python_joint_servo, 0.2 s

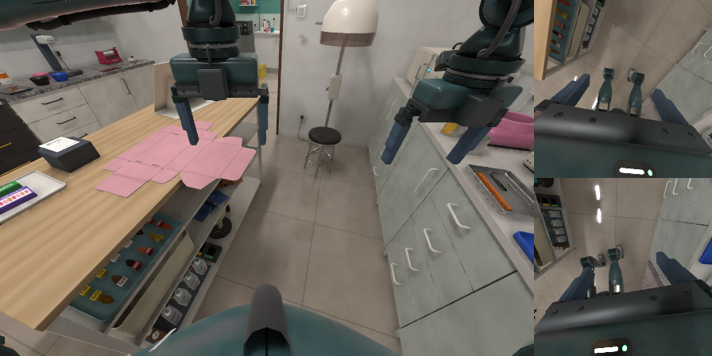R joints -23 132 38 109 -52 84 -141, 394 -277 1102, 0 0 -100, 0 -100 0, 110. L joints 123 25 -95 94 -59 97 -110, 411 67 1131, 0 0 -100, 0 -100 0, 110. Torso joints 360. Base. Head 0 41. Camera 114 0 1296, 75 0 -66, 0 -100 0
right.servo_j([-0.405, 2.303, 0.655, 1.895, -0.905, 1.474, -2.465])
right.gripper.move(0.110)
left.servo_j([2.152, 0.432, -1.656, 1.643, -1.033, 1.692, -1.921])
left.gripper.move(0.110)
torso.move(0.360)
base.move(0.000, 0.000, 0.000)
head.move(-0.001, 0.719)

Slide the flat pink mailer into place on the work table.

right.servo_j([-0.403, 2.302, 0.655, 1.897, -0.905, 1.473, -2.463])
left.servo_j([2.153, 0.433, -1.656, 1.644, -1.033, 1.692, -1.920])
base.move(0.022, -0.013, 0.041)
head.move(-0.003, 0.719)
